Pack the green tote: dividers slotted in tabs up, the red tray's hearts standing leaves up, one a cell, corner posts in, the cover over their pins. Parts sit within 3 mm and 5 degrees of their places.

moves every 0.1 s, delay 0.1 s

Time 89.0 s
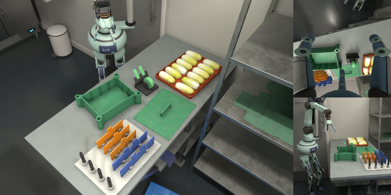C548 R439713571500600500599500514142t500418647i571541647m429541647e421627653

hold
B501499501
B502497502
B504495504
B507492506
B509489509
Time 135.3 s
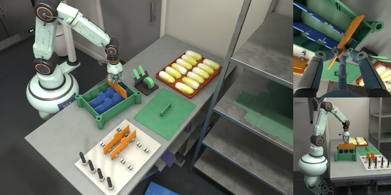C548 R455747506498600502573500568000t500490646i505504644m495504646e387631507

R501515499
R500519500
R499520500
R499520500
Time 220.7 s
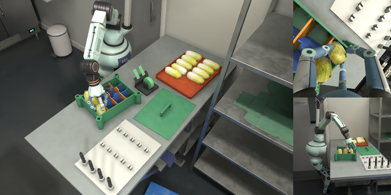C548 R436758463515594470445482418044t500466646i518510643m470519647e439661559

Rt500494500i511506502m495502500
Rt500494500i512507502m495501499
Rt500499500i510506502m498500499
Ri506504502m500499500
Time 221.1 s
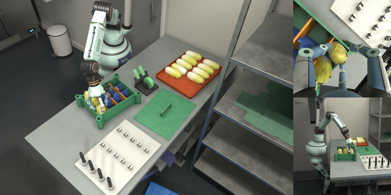C548 R436758463515594470445482418060t500459646i528516645m466521647e439661559

hold
Ri502501501
R500500499m501499500
hold
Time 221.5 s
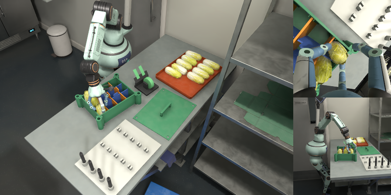C548 R436758463515594470445482418061t500461646i532519647m466520647e439661559

hold
hold
hold
hold
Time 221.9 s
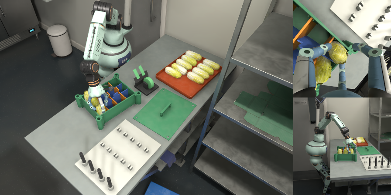C548 R436758462515594470445482418061t500461646i533519647m466519647e439661559

R500495500
R501488500
R503477502501498500500
R506468504503496500500t500498500i503502500m498501500
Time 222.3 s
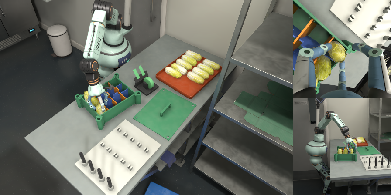C548 R437755463515594470446483418061t500461646i533519647m466519647e440660559

R515466509504492500500
R525471514506489500500t500498500
R533477519507487500500
R538483523508485499500
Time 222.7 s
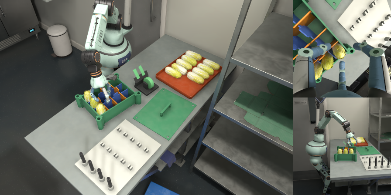C548 R445741468519596479457489410066t500459646i535520647m465520647e442656563

R540489525508485499500
R542492526508485499500
R543495527508485500500
R544497527508485500500
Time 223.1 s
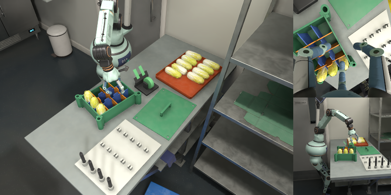C548 R462737479522597494478499402066t500459646i536521647m465520647e448653566

R544499527508485499500
R544500528509485499500
R544502528509484499500
R544503528508484499500
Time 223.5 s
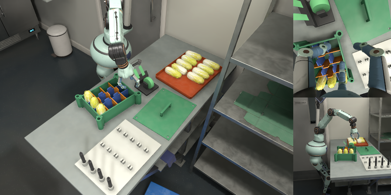C548 R481736491522597511501511401066t500459646i536521647m465520647e456653568

R544504528508485499500
R544504528508485499500
R543505527508485499500
R543507528508485499500
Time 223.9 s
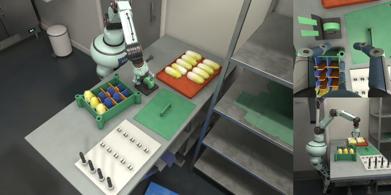C548 R500738504518595527524522405066t500459646i536521647m465520647e465655568

R542508528508485499500
R541508528508485500500
R541510528508486500500
R541511528508486499500
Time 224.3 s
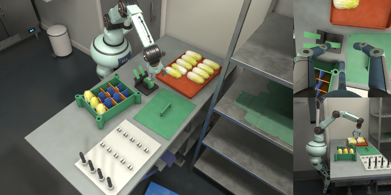C548 R518741517511591541544533416066t500459646i536521647m465520647e475660567

R541513530508485499500
R540514529507485499500
R540516530508485499500
R539518530508485499500
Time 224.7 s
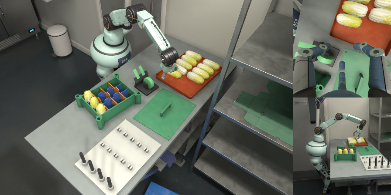C548 R533746528502586551559540430066t500459646i536521647m465520647e487669567

R536521530508485499500
R534524531508486499500
R528528529508486499500
R521531527507487499500
